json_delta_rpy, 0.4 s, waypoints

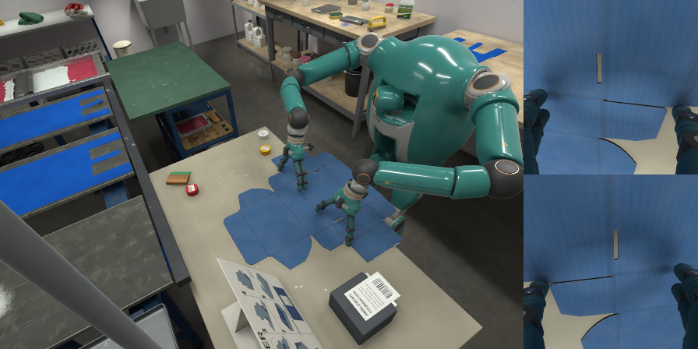R 542 -74 27, 26 13 -96, -1 99 13, 126, tips 0 -76 146, 12 74 147, -12 74 147. L 549 185 25, 26 -13 -96, 4 99 -12, 126, tips 0 75 146, 12 -74 147, -12 -74 147. Base. Camera 979 591 817, -31 -65 -69, -86 50 -9

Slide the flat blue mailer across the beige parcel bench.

{"right": {"position": {"x": 0.0, "y": 0.0, "z": 8.0}, "rotation": {"roll": 0.6, "pitch": -0.4, "yaw": -0.1}, "thumb": {"thumb_x": 0.0, "thumb_y": 2.0, "thumb_z": 0.1}, "index": {"index_x": 0.0, "index_y": -8.0, "index_z": 0.0}, "middle": {"middle_x": 0.0, "middle_y": -8.0, "middle_z": 0.0}}, "left": {"position": {"x": 0.0, "y": 0.0, "z": -2.0}, "rotation": {"roll": -0.3, "pitch": -0.5, "yaw": 0.2}, "thumb": {"thumb_x": 0.0, "thumb_y": -1.2, "thumb_z": 0.1}}, "base": {"forward": 0.0, "left": -0.1, "turn_left": 0.0}}
